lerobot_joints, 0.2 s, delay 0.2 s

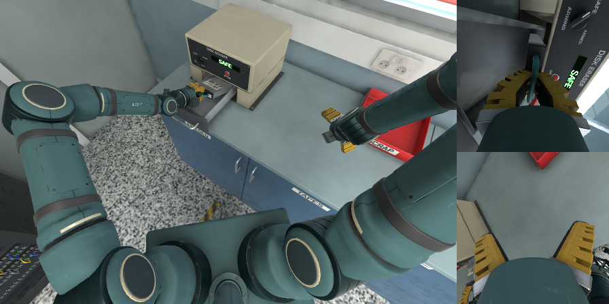R joints -5 10 -40 145 -155 21 10, 379 -414 196, 46 -34 -82, -88 -32 -36, 87. L joints 19 66 28 93 133 18 -109, 704 1 118, 65 -64 -41, 29 -29 91, 0. Torso joints 191. Camera 75 -11 720, 48 -8 -88, -17 -99 0
{"right_j1.pos": -4.9, "right_j2.pos": 9.7, "right_j3.pos": -40.5, "right_j4.pos": 144.8, "right_j5.pos": -155.0, "right_j6.pos": 21.0, "right_j7.pos": 10.5, "right_grip.pos": 100, "left_j1.pos": 19.4, "left_j2.pos": 66.2, "left_j3.pos": 27.7, "left_j4.pos": 92.6, "left_j5.pos": 132.8, "left_j6.pos": 18.4, "left_j7.pos": -109.4, "left_grip.pos": 0, "t1.pos": 190.7}

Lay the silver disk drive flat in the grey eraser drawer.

{"right_j1.pos": -4.9, "right_j2.pos": 9.7, "right_j3.pos": -40.5, "right_j4.pos": 144.7, "right_j5.pos": -155.0, "right_j6.pos": 21.0, "right_j7.pos": 10.5, "right_grip.pos": 100, "left_j1.pos": 11.2, "left_j2.pos": 63.3, "left_j3.pos": 20.1, "left_j4.pos": 89.4, "left_j5.pos": 138.7, "left_j6.pos": 4.8, "left_j7.pos": -106.5, "left_grip.pos": 42, "t1.pos": 190.8}
